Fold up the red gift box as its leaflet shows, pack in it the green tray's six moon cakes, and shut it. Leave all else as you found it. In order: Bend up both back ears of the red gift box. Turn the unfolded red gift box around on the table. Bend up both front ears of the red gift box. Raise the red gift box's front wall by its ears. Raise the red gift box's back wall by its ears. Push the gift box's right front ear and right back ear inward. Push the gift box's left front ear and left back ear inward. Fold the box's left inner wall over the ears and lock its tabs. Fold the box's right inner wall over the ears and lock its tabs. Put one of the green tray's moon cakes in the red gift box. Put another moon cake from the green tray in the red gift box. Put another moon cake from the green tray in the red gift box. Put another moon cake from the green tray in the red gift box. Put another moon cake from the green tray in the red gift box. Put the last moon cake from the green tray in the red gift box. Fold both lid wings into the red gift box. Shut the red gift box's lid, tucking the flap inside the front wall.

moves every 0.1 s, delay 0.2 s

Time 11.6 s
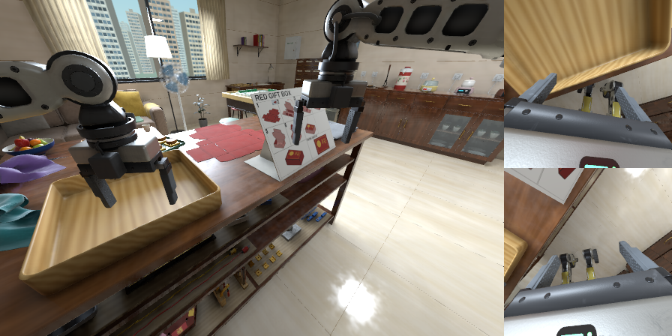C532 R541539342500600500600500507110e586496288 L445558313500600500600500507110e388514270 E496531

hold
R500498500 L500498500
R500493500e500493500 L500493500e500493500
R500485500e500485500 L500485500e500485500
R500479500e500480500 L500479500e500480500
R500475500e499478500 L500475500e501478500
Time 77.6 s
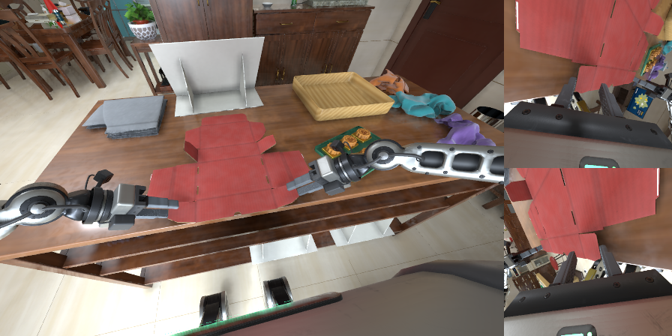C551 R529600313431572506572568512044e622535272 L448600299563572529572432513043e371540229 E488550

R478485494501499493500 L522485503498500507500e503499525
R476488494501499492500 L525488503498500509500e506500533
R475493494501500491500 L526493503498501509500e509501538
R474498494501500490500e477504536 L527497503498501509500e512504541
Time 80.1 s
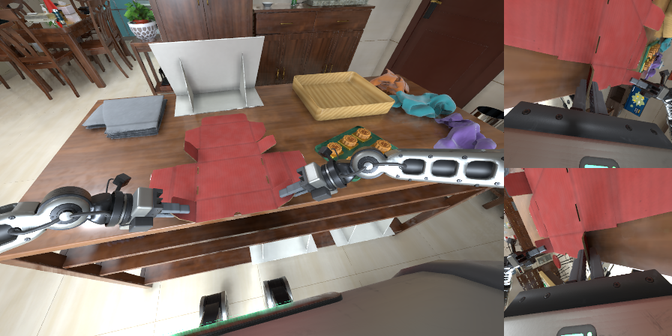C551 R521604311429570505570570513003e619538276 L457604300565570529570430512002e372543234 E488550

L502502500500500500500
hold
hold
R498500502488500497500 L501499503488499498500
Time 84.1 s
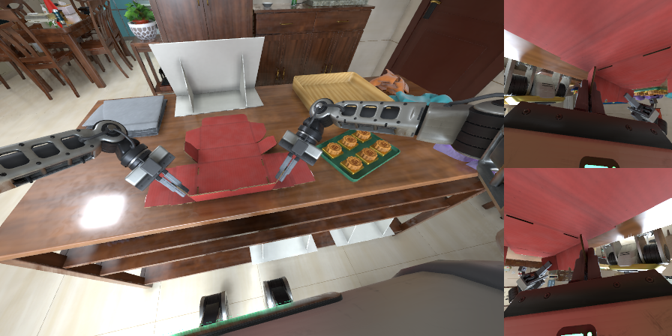C551 R519600322451568446584521450002e597541302 L455600310565568466562479576002e386544265 E488550

R491498500504468489500e450491522 L508498503500532512500
R491499500504468489500e450492517 L508498503499532512500
R493499500503472490500e457493511 L507498503500527510500
R499499499501497500500 L502499499502503501500
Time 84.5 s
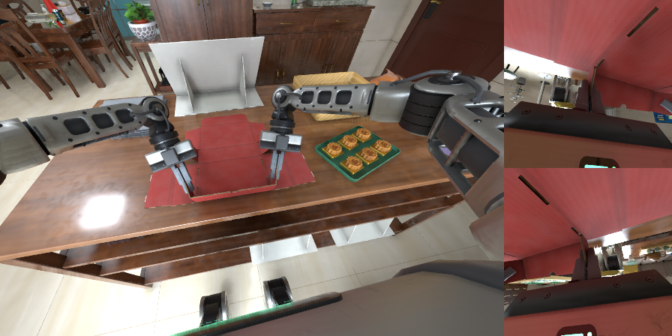C551 R516599322493578437600507498002e577537314 L458599312528577443593493536002e402539282 E488550

R505500497499523510500 L496501496503477490500
R507501496498535515500 L494501495504465485500
R506501497498536516500 L495500495504464484500
R506501497498536516500 L495500495504464484500
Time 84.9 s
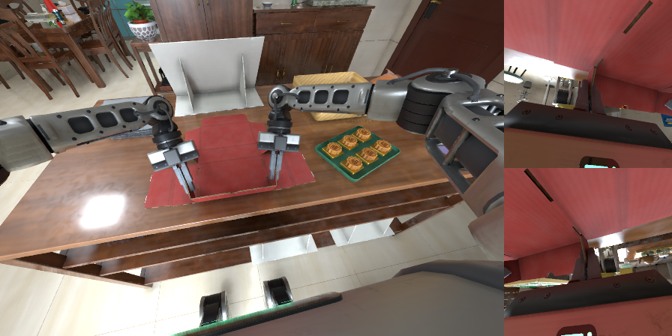C551 R516599322486578440599511491002e576536314 L457599311535578448589489543002e403538283 E488550

R505501498498534515500e550505464 L496500496504466486500
R502500499499521510500 L498499498503479491500
L501499500
R498500500
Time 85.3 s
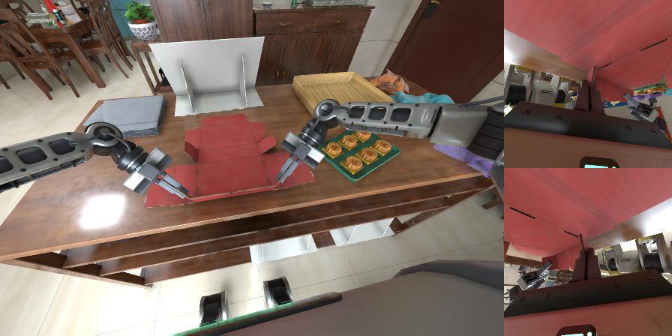C551 R520600321442569457577530444002e601540300 L454600309569569480553470579002e383543261 E488550

hold
R498500499500500500524 L502500500500500499524
R498500499
hold
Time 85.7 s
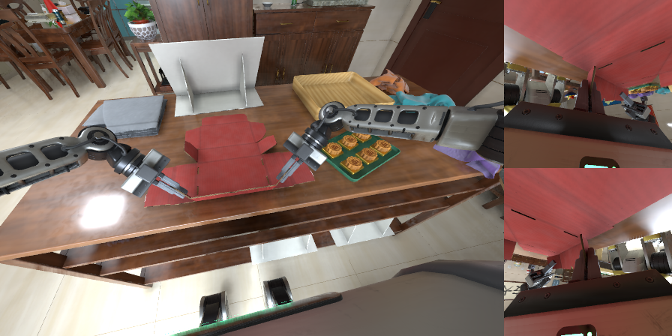C551 R520600321440569458576531443003e603540298 L454600309570569482551469580002e381543259 E488550

hold
R503499502500500501519 L496499502500500500521
R517492517500502501500 L477491511500498499500
R531484532500506500500 L458482520500494501500
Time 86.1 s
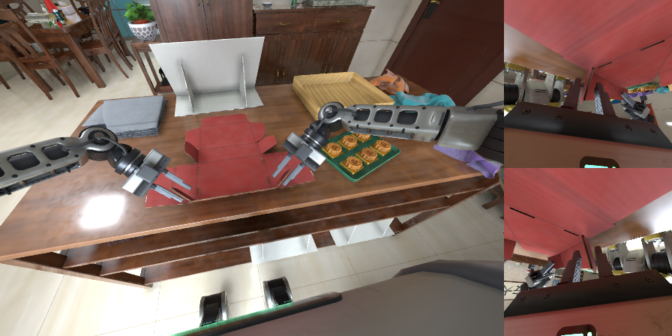C551 R519600321440569458576531443041e603540298 L455600309571568482551469580041e381543259 E488550

R527479533501514490500 L462477522498484512500
R516478526503522479500 L477477519494474525494e494465498
R506478520505527471500 L488477518493469532500e500460508
R502478519505530469495 L492477519492467533500
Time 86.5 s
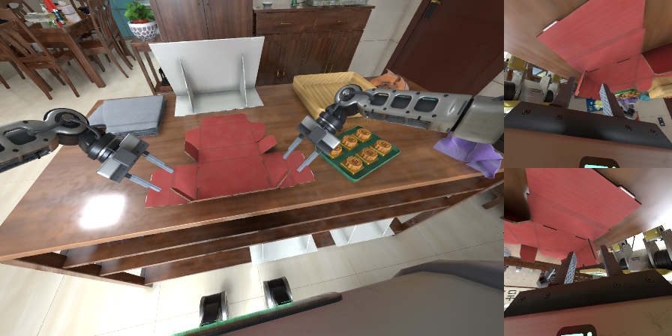C551 R530593333442575468569525432045e606536296 L441592317564576492539476589044e379539256 E488550

R499481521502533471500e482471516 L495481522490463526500
R499485523498535476500e476474519 L496486524488459516500
R499489523491538488500 L497491525487456505500
R499493523486542499500 L498495526487453498500
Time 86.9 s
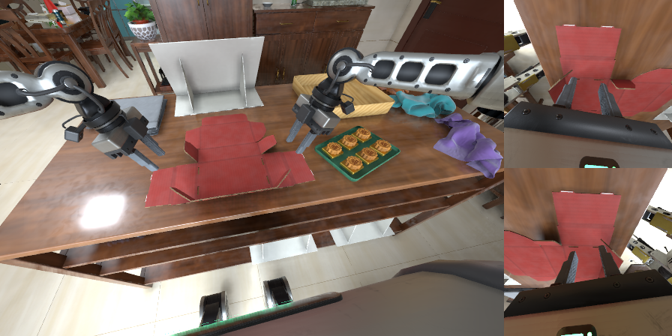C551 R530584342471595493537504407040e603524299 L437583326527596504493498600041e382523263 E488550

R499496524484544504500 L500498526488451494500
R498499525484544506500 L501501527488451493500
R496503523484543506500 L504506529488452493500
R495507523484542507500e493504505 L508510532488452492500
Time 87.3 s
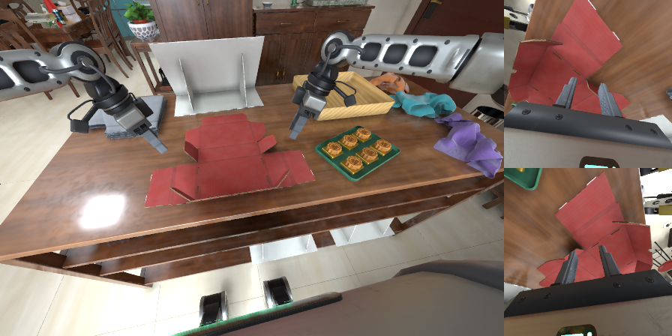C551 R530581352468594491475482405040e596521304 L437581338528596504430517570041e389520271 E488550

R492514523480539511500 L513516532489451491500e518507518
R488519523477535517500 L516520530489454491500e519508517
R486525521476533520500 L512514520493470494500
R486527518478530520500
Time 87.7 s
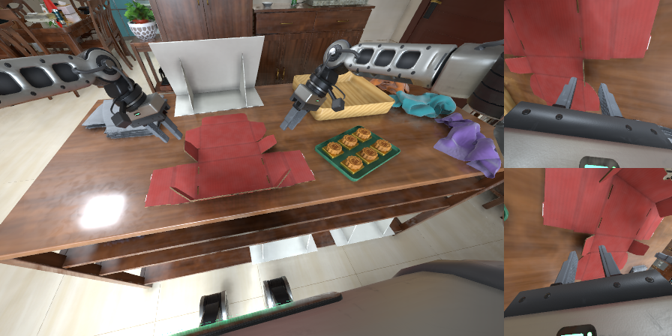C551 R527585362449585489432452445040e593524307 L441586351535593509406535502041e396523278 E488550

R490518511486520513500 L500500501
R496508505494509506500
hold
hold
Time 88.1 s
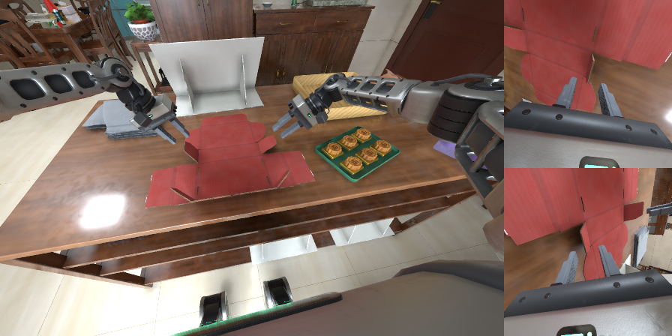C551 R522594369427568491434426487040e588537309 L443589355536592512409538484041e399525281 E488550

hold
R488512496501500500496 L503508499500500499497
R478521494 L506517499501500498495
R483516495 L508521500501500497500
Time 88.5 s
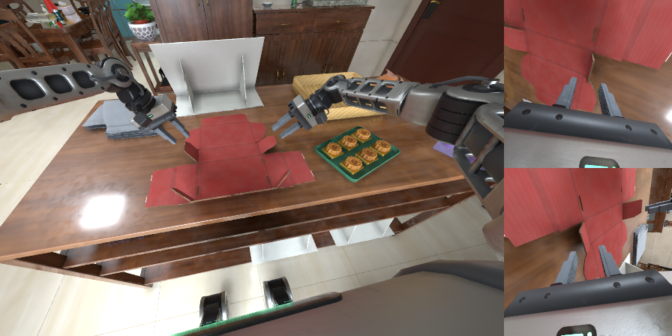C551 R522595369426567492434426488040e588538309 L443589355537592512409538484041e399525281 E488550

R493506498500500499490 L507520501501500495490
R492508498500500497500 L508521501502500489500
R485512497501500496486 L507524501503500483486
R486511498501500496500 L502519501504499481500
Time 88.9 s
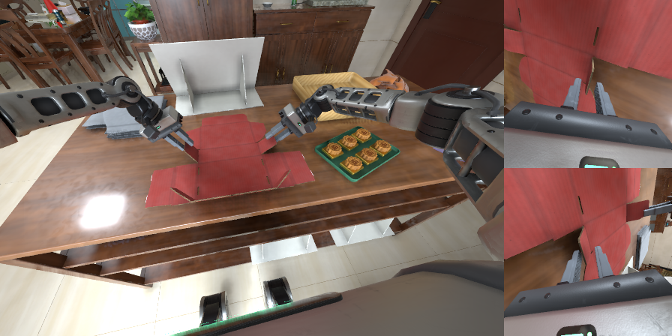C551 R515601367427568492433426488026e585541310 L447598355543589513412545485026e400530282 E488550

R493506499501500496488 L500510500504499481488
L500503500503500487500
L501502500501500494500
hold
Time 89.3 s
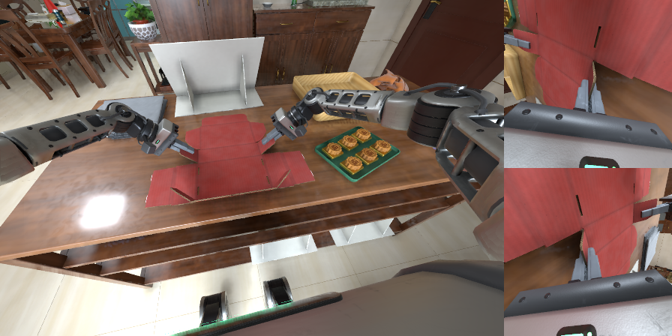C551 R511605367431572493429430487002e582541311 L448605355565574518427568487002e397543278 E488550

hold
R500499498512500502500 L502498498512500503500
R501495495524500504500 L503494496524501505500
R501493492528498506500 L503492493528502505500
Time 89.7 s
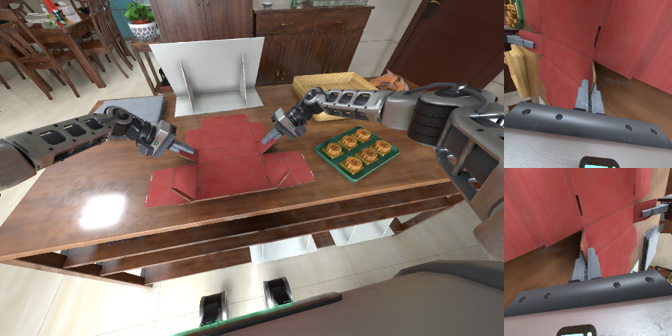C551 R511604366430572494430430486002e582541311 L447605355567572519429570489002e397545277 E488550

R501494491528495507500 L503493491528505504500
R502495490527491507500 L503494490528509503500
R503496489526487506500 L503496488527513504500
R502498489525484505500 L502497489525516505500
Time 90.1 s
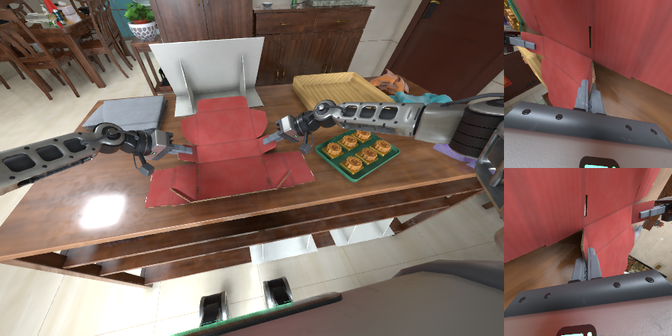C551 R512601363424562520437436456003e597541303 L448601352564562545425564519003e386546265 E488550

R503499490524481504500 L502499490523519505500
R503500491522478502500 L501500491521522505500
R503502492521476501500 L500502492520524507500
R503503494520475500500 L500502493518525508500
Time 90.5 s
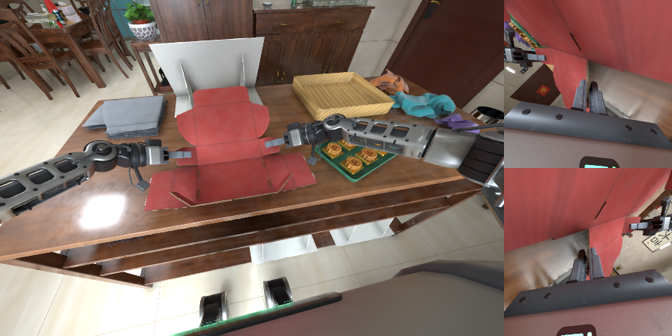C551 R513600359414547521455453424008e603550295 L448600348573547550432547555008e383554256 E488550

R503503496519475498500 L499503495517525509500
R502503497519475496500 L499503496517525510500
R502503497519475496500 L499503497517525511500
R500502498521477497500 L501502498518523511500
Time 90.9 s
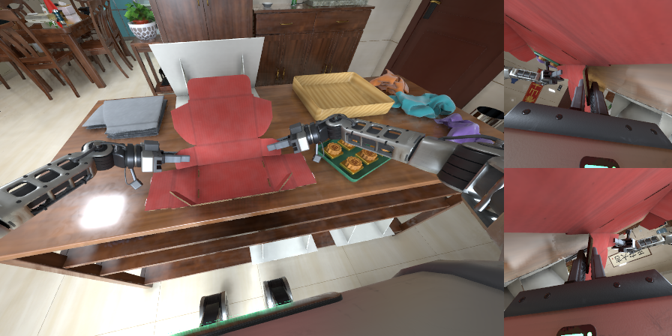C551 R514601357410543503486477404008e599556295 L448601345583543535453523585008e387561256 E488550

R500502498523480497500 L501502498520520512500
R500501497525484497500 L501502497522517512500
R499502497526488497500 L501502497523513512500
R500503496527493498500 L502502496525507512500e489498487
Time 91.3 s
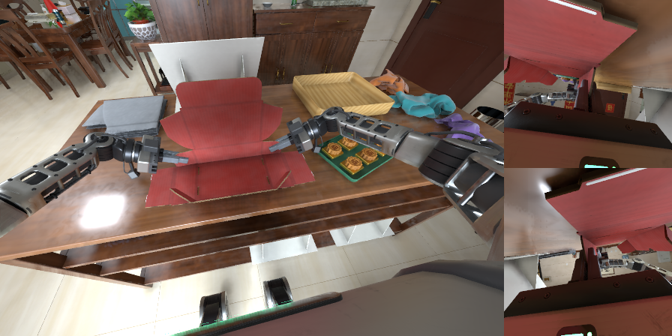C551 R515601356412547489517509402003e594557299 L447601344586547521481491598003e391561262 E488550

R500502494529497500500e520499484 L502503495527503511500e485500479
R500503493530499502500e522501480 L502503494528500509500
R500503495525501502500 L502503495524499507500
R499501500502502498500 L501501501502498503500
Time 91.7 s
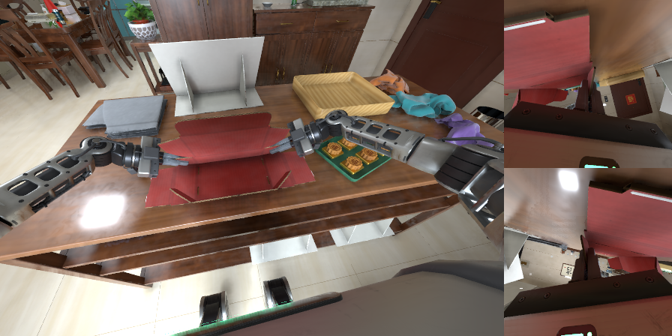C551 R516602354413549501526547416003e599557295 L448602342581549531495453588003e388562257 E488550

R498499506479502495500 L500498507478498497500
R497498510468503493500 L499498510467496494500
R497498509465505493500 L500498509465495494500
R497498507466509494500 L500498507466492494500
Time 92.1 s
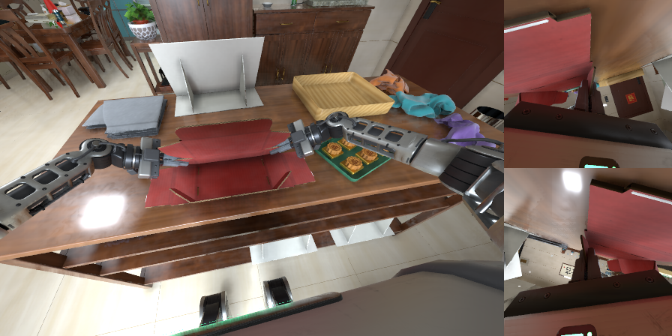C551 R516602354414551498526540412002e600557294 L448602342581551529493460591002e387562255 E488550

R497499505469513493500 L501498506469487495500
R497499502476521493500 L502499503475479498500
R497499499484529492500 L503499500482471502500
R497499497489533490500 L504499498486467505500
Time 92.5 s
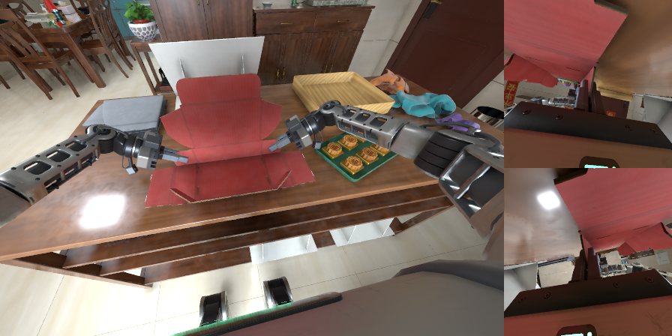C551 R515601357416553486513493401002e591555302 L447601345583553516477507597002e392558265 E488550

R496498496491533490500e524472491 L505499497488468506500e479472486
R496498497494527491500e514469498 L505498498491473506500e485468496
R496498497496521493500e506472503 L505498498493479505500
R496499497496518494500 L505499499494482505500
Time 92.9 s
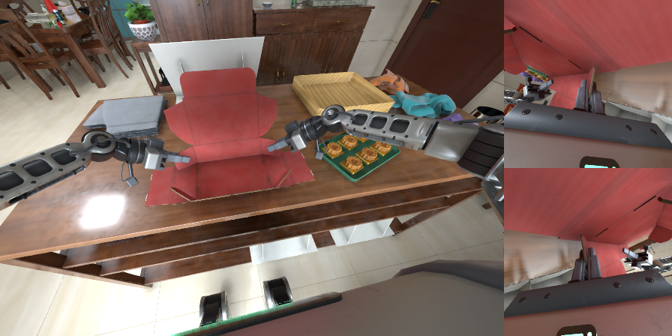C551 R514601356424563515464478409002e602547297 L448601344566563541435522573002e383551258 E488550

R497499497497517494500 L505499498495483505500
R496499497498516494500e496487505 L505499498496484505500e502493506
R496499497498516494500e496500503 L505499499496485504500e504505505
R496500497498516495500e496508503 L505499500496485504500e506509506
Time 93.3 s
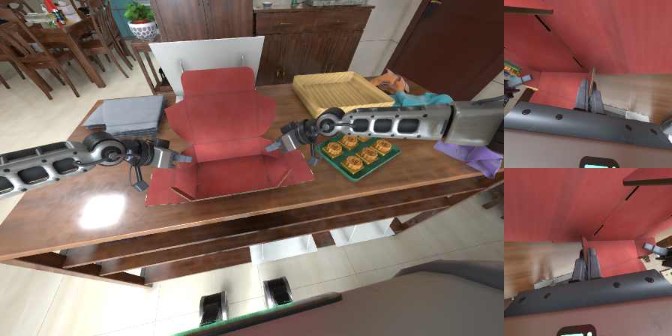C551 R513600355437571531439479424002e603536298 L449600343548571552416520550002e381541259 E488550

R495500498499518494500e493513504 L506500499496482506500
R494500497500524491500e483518510 L507500499496476508500
R493500497500530489500e470515519 L508500500496470510500
R493500498500532488500 L508500500495468511500
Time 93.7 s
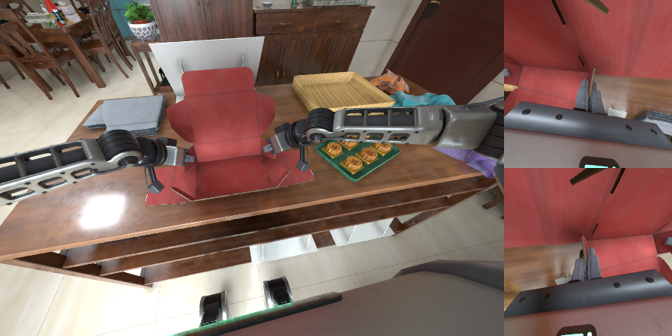C551 R512600354455577546418486444002e601539300 L451600343526577559404514524002e384545262 E488550

R494500499500524491500 L506500501496476508500
R500502502498498501500 L500501501498502498500
R504503504496475510500 L495502501500525489500
R505503503496470513500 L495503501501530487500
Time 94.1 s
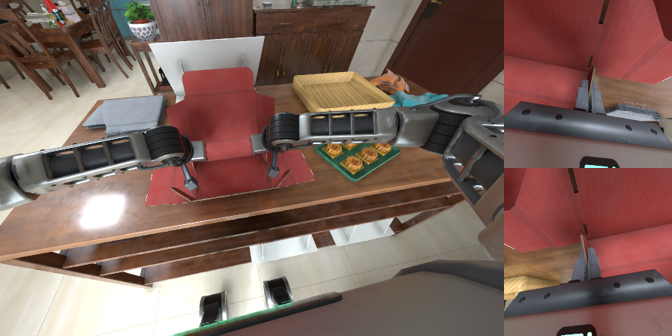C551 R509599353486581557403499478002e587544308 L454599343493581558401501486002e396548275 E488550

R504504503496474511500 L496503501501527488500
R503504502497476510500 L496503501500524489500
R503504502497478509500 L497503501501522490500
R503504502498480508500 L497503501501520492500
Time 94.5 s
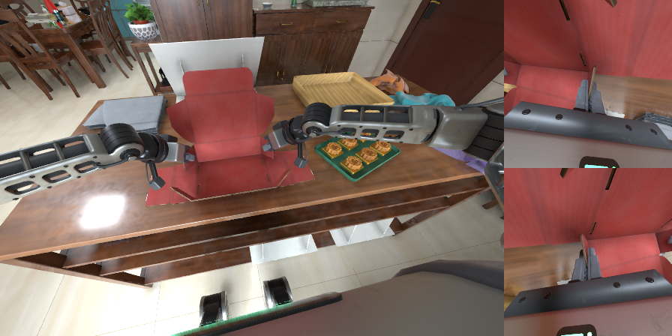C551 R512599355451578538422481440002e600541301 L451600344533578553406520529002e385545263 E488550

R503503502498481508500 L497503501501519492500
R502502501498486506500 L498502501500514494500
hold
L501501500500501500500
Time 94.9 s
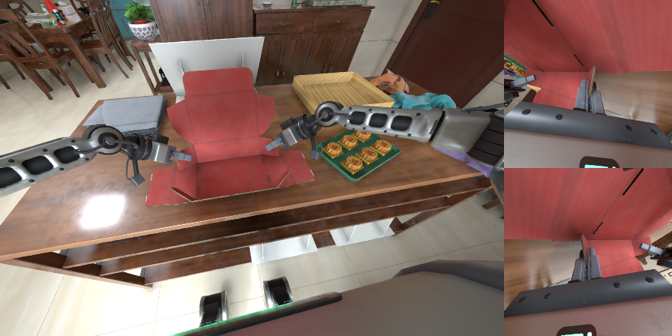C551 R514600356432571518447470421002e602542298 L449600344557571541423530556002e383546260 E488550

R499501500500500500500
hold
R499501500500500500524
hold
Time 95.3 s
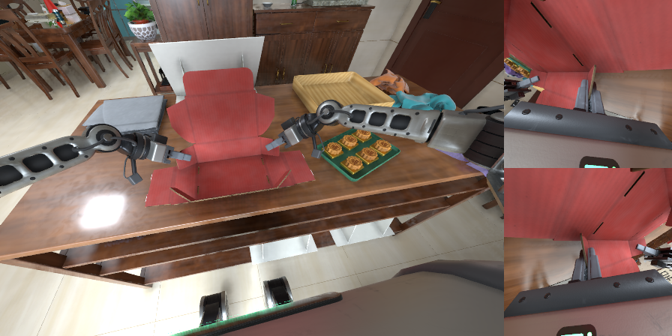C551 R514600356431570516449469420002e602543298 L449600344559570540424531557002e383547260 E488550

R500500501500500500518
R511496496500499500500
R528490490500498501516
R536489486501494501500
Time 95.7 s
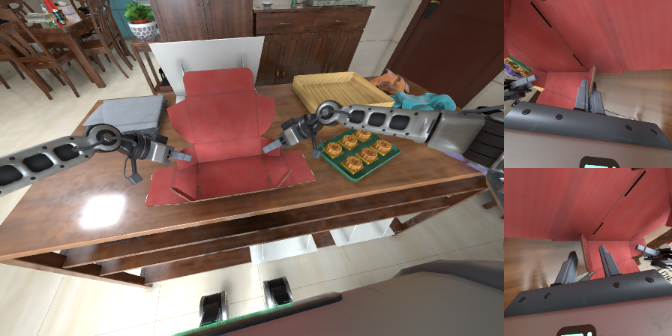C551 R514600356431571516450469419041e602543298 L449600344559571539424531558002e383547260 E488550

R533492485502489499518
R524498486505483495500
R516505488509477491518
R511509489511473490500
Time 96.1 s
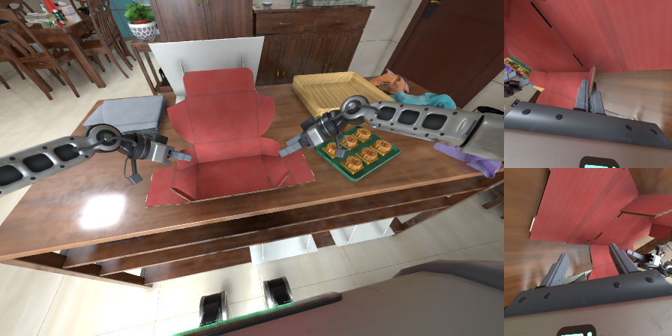C551 R528596350430571510459472413075e610541290 L449600344559571539424531558002e383547260 E488550

R510510489511472489517
R510510489511473489500
R509510490511474489500
R506507493508481492500
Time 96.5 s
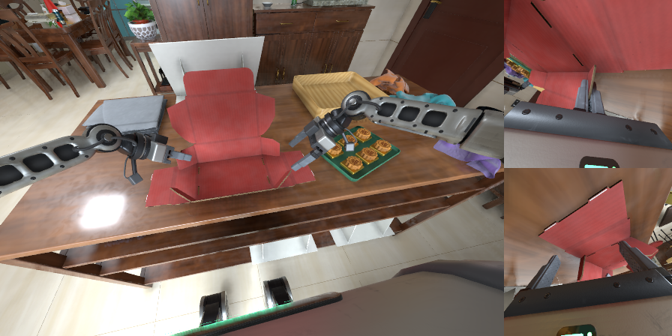C551 R533600344441581496494491401110e610541291 L449600344559571539424531558002e383547260 E488550

R503503496503490496500
hold
hold
R499501500
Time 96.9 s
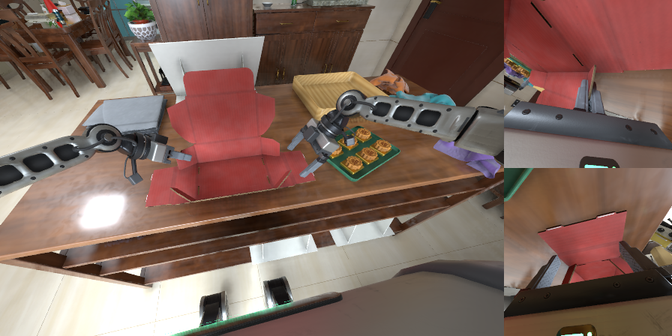C551 R536602342451587491518500402110e608541293 L449600344559571539424531558002e383547260 E488550

R493503498
R487504496
R484504495499500500500
R484503495498500500497
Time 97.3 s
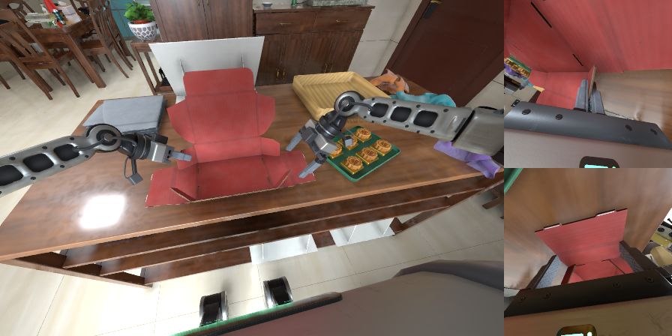C551 R534603341451587491518500402110e608541293 L449600344559571539424531558002e383547260 E488550

R484500496498500499500
R483496496498500499488
R480494496498500500500
R476495495497500500484
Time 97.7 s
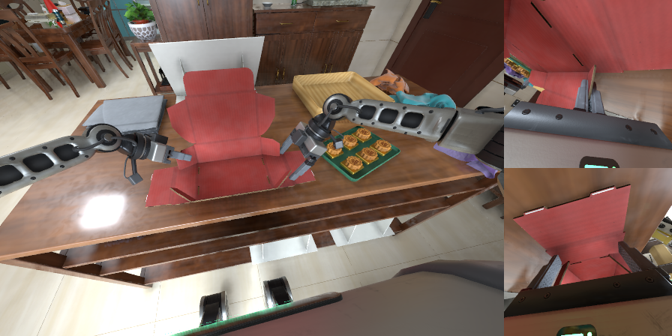C551 R526603339452587489518497402096e605542296 L449600344559571539424531558002e383547260 E488550

R474496495
R473498495499500500494
R473500495
R473503496501500500516
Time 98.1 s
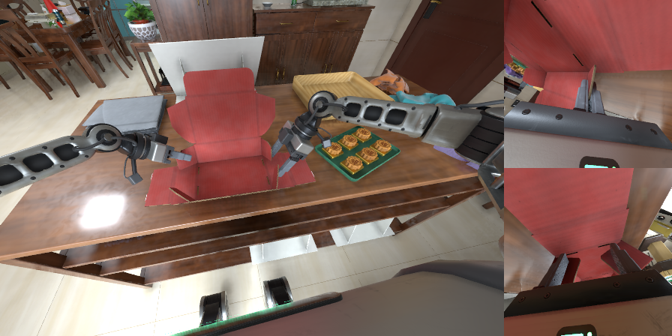C551 R516602337452587486518494402073e599543300 L449600344559571539424531558002e383547260 E488550

R474505496502500501500
R476506496503500501527
R483507497503500501500
R487506498
